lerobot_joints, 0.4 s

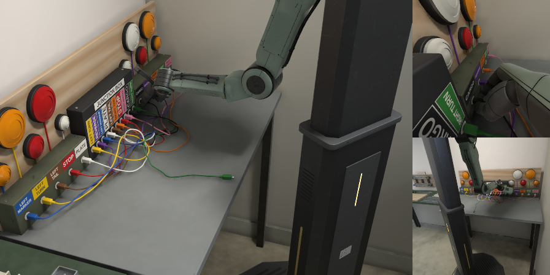R joints -30 10 73 -46 -52 119, 665 205 46, 53 35 -77, 56 -83 0, 0, tips 19 42 147, 22 69 150, 8 54 76, -13 52 67. Torso joints 827. Base. Camera -789 863 880, 71 -45 -54, -54 -84 -1
{"j1.pos": -29.7, "j2.pos": 10.1, "j3.pos": 73.0, "j4.pos": -46.1, "j5.pos": -51.9, "j6.pos": 118.5, "grip.pos": 0, "thumb_x.pos": 18.6, "thumb_y.pos": 42.2, "thumb_z.pos": 147.5, "index_x.pos": 21.5, "index_y.pos": 69.1, "index_z.pos": 149.9, "middle_x.pos": 8.4, "middle_y.pos": 54.3, "middle_z.pos": 75.7, "ring_x.pos": -13.4, "ring_y.pos": 52.0, "ring_z.pos": 67.5, "t1.pos": 826.6, "forward.pos": 0.0, "left.pos": 0.0, "turn_left.pos": 0.0}

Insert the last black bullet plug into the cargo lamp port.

{"j1.pos": -27.5, "j2.pos": 9.9, "j3.pos": 73.5, "j4.pos": -41.7, "j5.pos": -46.9, "j6.pos": 111.3, "grip.pos": 0, "thumb_x.pos": 28.7, "thumb_y.pos": 64.1, "thumb_z.pos": 139.5, "index_x.pos": 24.9, "index_y.pos": 48.8, "index_z.pos": 142.0, "middle_x.pos": 8.4, "middle_y.pos": 53.9, "middle_z.pos": 75.9, "ring_x.pos": -13.4, "ring_y.pos": 52.1, "ring_z.pos": 67.5, "t1.pos": 826.6, "forward.pos": 0.0, "left.pos": 0.0, "turn_left.pos": 0.0}
